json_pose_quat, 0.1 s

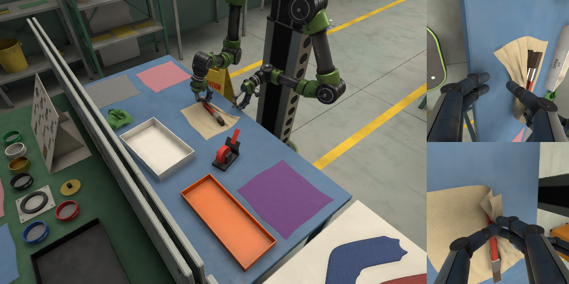R 409 -64 56, -31 3 -95, -95 8 32, 0, tips 0 -4 142, 12 5 144, -12 6 144. L 298 63 37, 61 -4 -79, 79 -6 61, 28, tips 0 23 145, 12 -22 147, -12 -22 147. Base. Camera 1062 915 944, -40 -57 -72, -80 60 -3
{"right": {"position": [0.409, -0.064, 0.056], "rotation": [0.107, 0.669, -0.726, -0.118], "gripper": 0.000, "thumb": [0.000, -0.004, 0.142], "index": [0.012, 0.005, 0.144], "middle": [-0.012, 0.006, 0.144]}, "left": {"position": [0.298, 0.063, 0.037], "rotation": [0.238, 0.693, 0.644, 0.221], "gripper": 0.028, "thumb": [0.000, 0.023, 0.145], "index": [0.012, -0.022, 0.147], "middle": [-0.012, -0.022, 0.147]}, "base": [0.000, 0.000, 0.000]}

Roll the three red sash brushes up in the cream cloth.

{"right": {"position": [0.416, -0.064, 0.056], "rotation": [0.132, 0.665, -0.721, -0.145], "thumb": [0.000, 0.008, 0.135], "index": [0.012, -0.005, 0.139], "middle": [-0.012, -0.005, 0.139]}}
